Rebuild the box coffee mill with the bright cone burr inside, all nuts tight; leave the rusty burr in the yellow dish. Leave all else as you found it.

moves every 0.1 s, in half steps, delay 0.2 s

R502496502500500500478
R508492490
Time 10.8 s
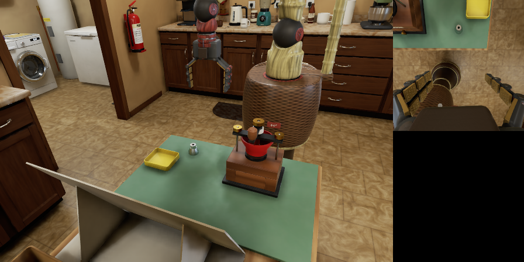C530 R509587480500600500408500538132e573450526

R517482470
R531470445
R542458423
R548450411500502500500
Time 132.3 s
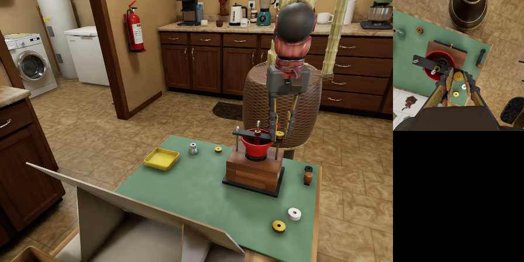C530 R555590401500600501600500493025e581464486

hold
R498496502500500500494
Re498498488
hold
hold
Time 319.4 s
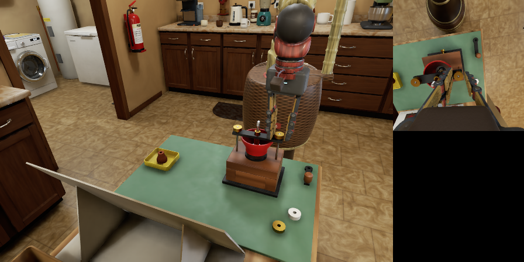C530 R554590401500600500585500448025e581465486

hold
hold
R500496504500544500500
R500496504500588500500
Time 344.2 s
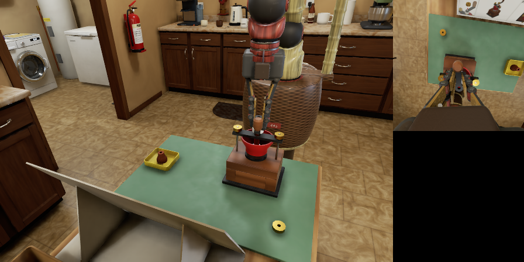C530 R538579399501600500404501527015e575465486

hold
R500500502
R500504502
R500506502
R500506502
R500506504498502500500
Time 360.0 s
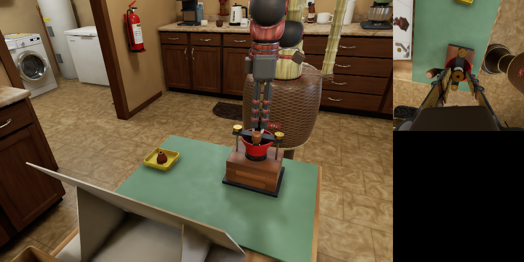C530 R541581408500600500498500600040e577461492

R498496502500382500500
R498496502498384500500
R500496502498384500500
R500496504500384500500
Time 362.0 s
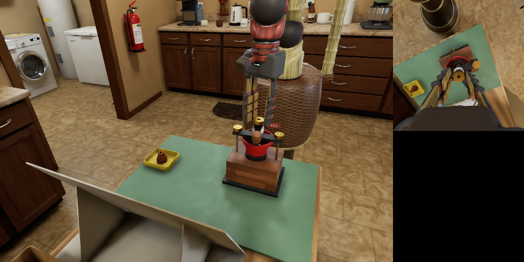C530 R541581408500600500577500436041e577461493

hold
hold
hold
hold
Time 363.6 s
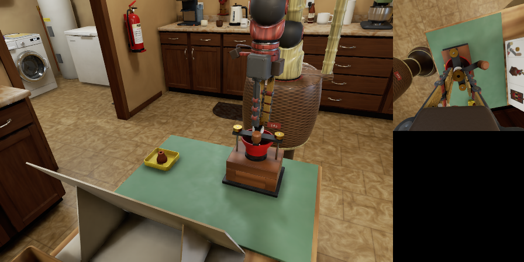C530 R541581408500600500425501434030e577461492

R500496502500616500500
R500496502500616502500
R500496502500616502500
R500496502500618500500
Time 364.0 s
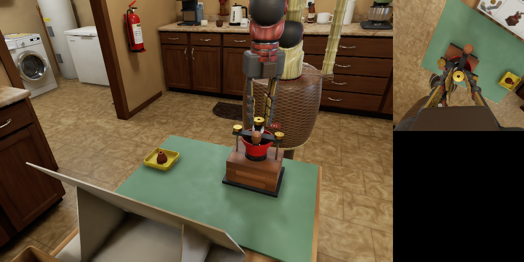C530 R541581408501600500401500511030e577462492

R500496502500618502500
R500496502500616502500
R500496502500616502500
R500496502500616500500
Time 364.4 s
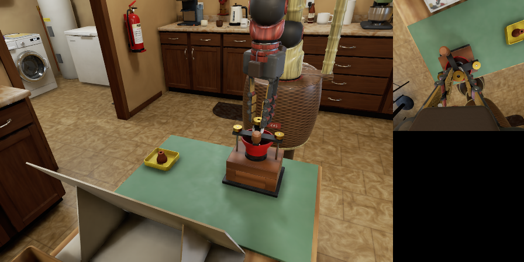C530 R541581408501600500441500581030e577462492

R500496502500618500500
R500496502500618502500
R500496502500616502500
R500496502500616500500
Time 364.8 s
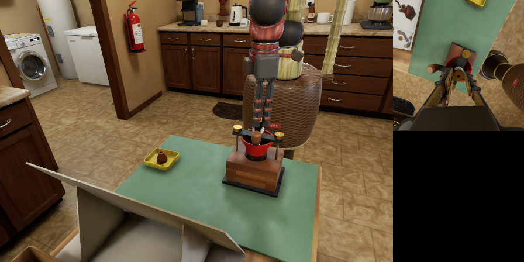C530 R541581408500600500531500595030e577461492

R500496502500618500500
R500496502500618500500
R500496502500614500500
R500496502500600500500
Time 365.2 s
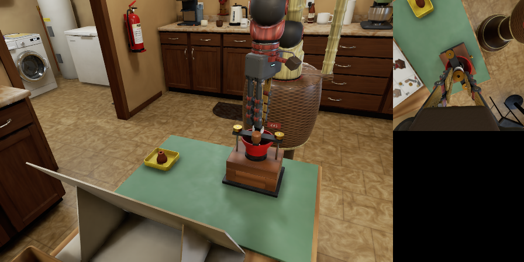C530 R541581408500600500591499541030e577462492

R500496502500584500510
R500496504500560500500
R500496504500538500500
R500496504500518500500
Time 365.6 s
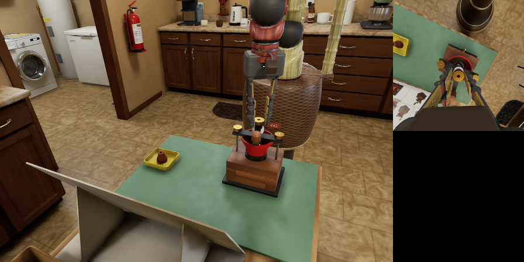C530 R541581408501600500600499492030e577461492

hold
hold
R500498502500500500500
hold
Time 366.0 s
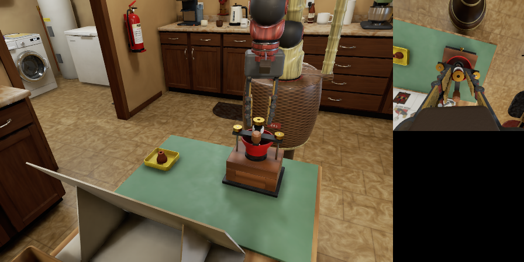C530 R541581408501600500599500484040e577461492

hold
hold
R498496504500454500500
R498496504500408500500
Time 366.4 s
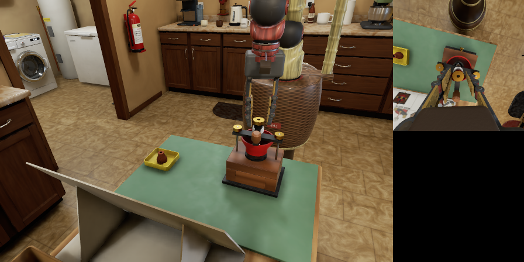C530 R541581408500600500599500483040e577461492

R498496502500384500500
R500498502500384500500
R500498502500384498500
R500498504500384498500
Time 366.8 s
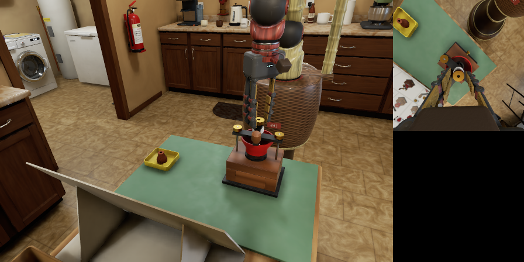C530 R541581407500600500585500553040e577462492

R498496504500382498500
R498496504500382500500
R500496502498384500500
R500496502498384500500
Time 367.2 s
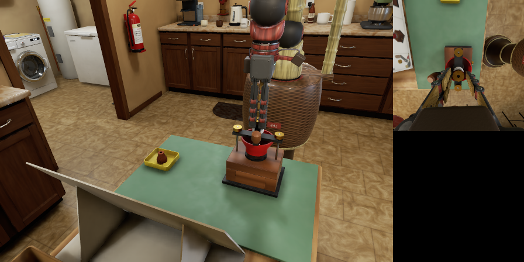C530 R541581408500600501517499599040e577462492

R500496504500384500500
R498498504500384500500
R498498502500384498500
R498498502500384498500
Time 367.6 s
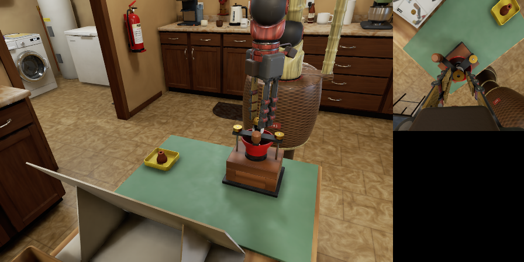C530 R541581408500600500439500579040e577461492

R500496502500382500500
R500496504500382500500
R500496504500384500500
R498496502500384500500
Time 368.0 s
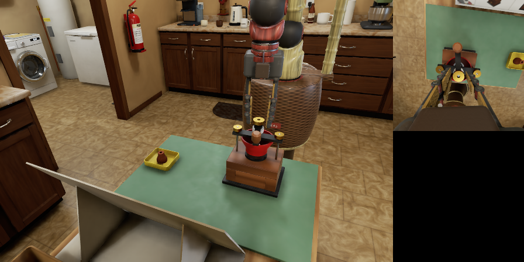C530 R541581408501600500400501497040e577461492

R498496502500384500500
R500498502500384500500
R500498502500384500500
R500496504500382500500
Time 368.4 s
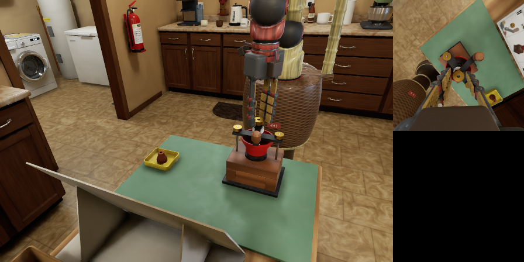C530 R541581408500600501427501431040e577462492

R500496504500382498500
R500496504500384498500
R498498502498384498500
R498496502498386500500
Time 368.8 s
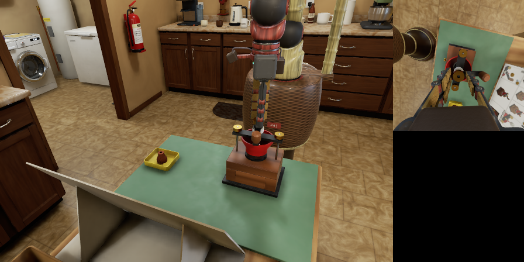C530 R541581408500600501502501400040e577462492

R500496504500398500500
R500496502500416500486
R498498502500440500500
R498498502500462500500
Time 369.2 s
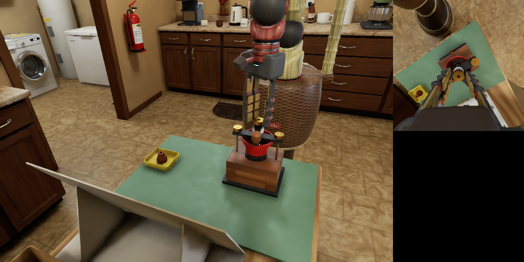C530 R541581408500600500568500427040e577461492

R498496504500482500500
hold
hold
hold
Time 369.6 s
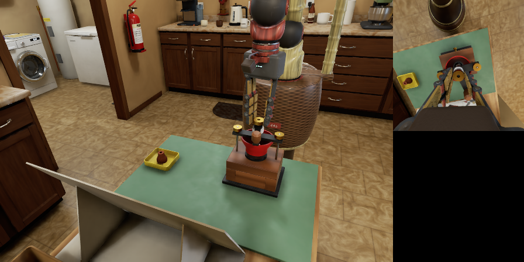C530 R541581408500600500580500440030e577461492

hold
R498496504500500500494
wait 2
R498496504500546500500
R498496504498592500500
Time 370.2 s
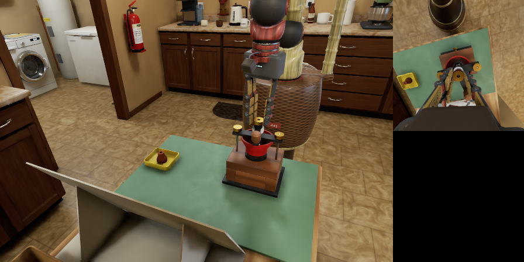C530 R541581408500600500580500440030e577461492

R498496504498616500500
R500496504500616500500
R500496504500618500500
R500496504500618500500
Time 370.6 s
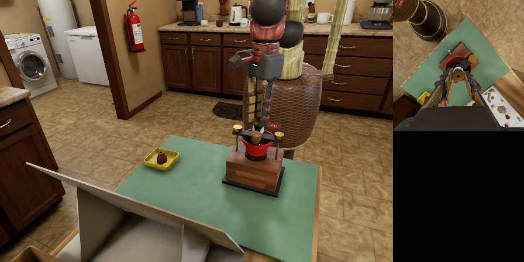C530 R541581408500600500520500402030e577461492

R500496504500616500500
R500496504500616500500
R500496502500616500500
R500496502500618502500
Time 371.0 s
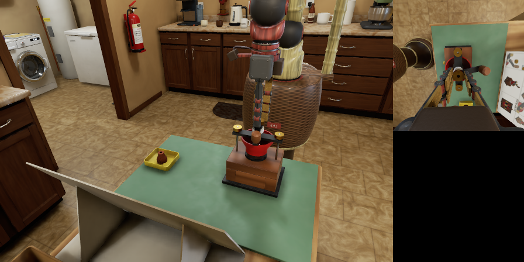C530 R541581408500600500441500420030e577461492

R500496502500618502500
R498496502500616500500
R498496502498616502500
R498496502498618502500
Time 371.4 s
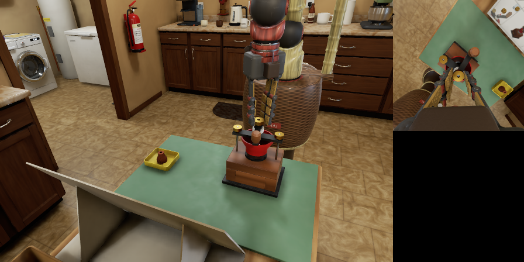C530 R541581408500600501400501490030e577462492

R498498502500618502500
R498498502500616502500
R498498502500616502500
R498498502500618502500
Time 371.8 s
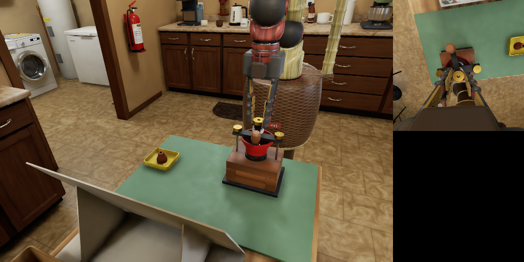C530 R541581408501600501426500567030e577462492

R498498502500618502500
R498498502500616502500
R498498502500616502500
R498498502500616502500
